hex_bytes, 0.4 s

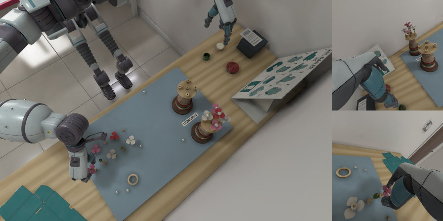R -293 863 47, 0 100 0, -17 0 -99, 19, tips 22 30 154, 23 84 155, 9 54 86. L 247 656 609, 0 100 0, -62 0 79, 68, tips 22 2 154, 21 -118 155, 9 -54 92. Base. Camera 949, 4 94 35, 100 -4 0

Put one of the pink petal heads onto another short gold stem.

800800800800800800D4E7FB7CD8058018338038008008008008008008008008006D2800800800800800800800800800800800800
